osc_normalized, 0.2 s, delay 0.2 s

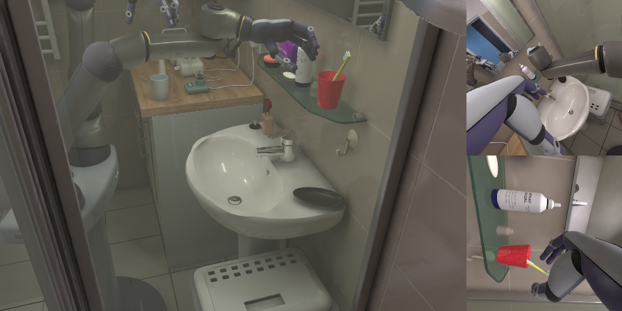R 727 -113 416, 62 -63 -47, 78 56 28, 50, tips 17 18 137, 25 84 138, 6 85 138, -15 85 134. L 318 44 474, 0 0 -100, -98 18 0, 106, tips 17 12 136, 28 -115 137, 5 -116 138, -18 -116 134. Camera 553 -1128 750, 0 85 -52, 100 0 1

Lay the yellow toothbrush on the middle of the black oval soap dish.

[0.078, 0.039, -0.019, -0.080, -0.041, 0.031, 0.05, 0.000, 0.000, 0.000, 0.000, 0.000, 0.000, 0.000, 0.000, 0.000, 0.000, 0.000, 0.000, 0.000, 0.000, 0.000, 0.000, 0.000, 0.000, -1.00, 0.000, 0.000, 0.000, 0.000, 0.000, 0.000, 0.000, 0.000, 0.000, 0.000, 0.000, 0.000]
